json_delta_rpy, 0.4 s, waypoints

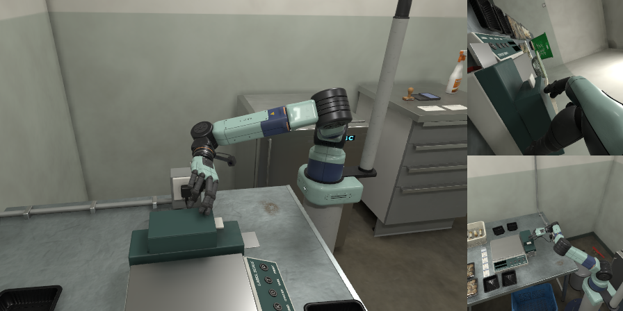R 577 382 953, 43 52 -74, -29 86 43, 96, tips 15 -8 124, 24 103 125, 6 102 125, -10 40 66, -21 39 60. Camera 620 1098 1469, -17 -88 -45, -98 18 2

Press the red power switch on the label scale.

{"arm": {"position": {"x": -75.6, "y": 3.5, "z": 16.1}, "rotation": {"roll": -3.2, "pitch": -9.7, "yaw": 9.5}, "thumb": {"thumb_x": 0.2, "thumb_y": 0.0, "thumb_z": -0.3}, "index": {"index_x": 0.4, "index_y": -0.8, "index_z": 0.8}, "middle": {"middle_x": 0.0, "middle_y": 0.2, "middle_z": 0.0}, "ring": {"ring_x": -0.1, "ring_y": 0.3, "ring_z": 0.1}, "little": {"little_x": 0.1, "little_y": -0.3, "little_z": -0.4}}}
